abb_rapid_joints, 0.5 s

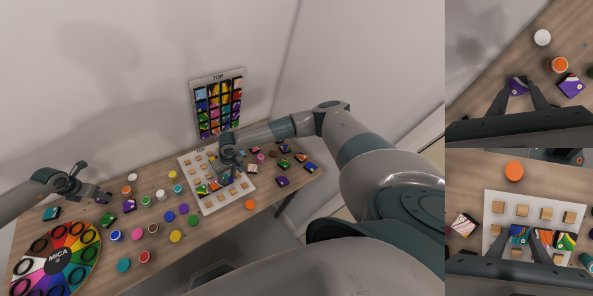R joints 65 42 -99 108 -117 72 66, 504 -212 851, 0 0 -100, -10 100 0, 53. L joints 54 49 -79 86 -114 61 8, 641 344 841, 18 -11 -98, -51 -86 0, 49. Torso joints 864. Base. Camera 127 -29 1585, 59 -25 -77, -39 -92 0
T_ROB_R: MoveAbsJ [64.8,42.1,-99.4,108.1,-117.3,71.9,66.4], vmax, fine, tool0;
T_ROB_R: g_MoveTo 53.2;
T_ROB_L: MoveAbsJ [54.4,49.2,-78.5,86.0,-114.0,60.6,7.6], vmax, fine, tool0;
T_ROB_L: g_MoveTo 49.1;
Set_torso [864.2];
Set_base [0.0,0.0,0.0];

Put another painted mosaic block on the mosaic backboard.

T_ROB_R: MoveAbsJ [69.0,46.0,-98.5,111.5,-111.1,75.1,58.2], vmax, fine, tool0;
T_ROB_R: g_MoveTo 57.2;
T_ROB_L: MoveAbsJ [58.8,49.4,-79.2,94.7,-113.8,66.6,11.4], vmax, fine, tool0;
T_ROB_L: g_MoveTo 39.1;
Set_base [0.0,-0.1,0.0];
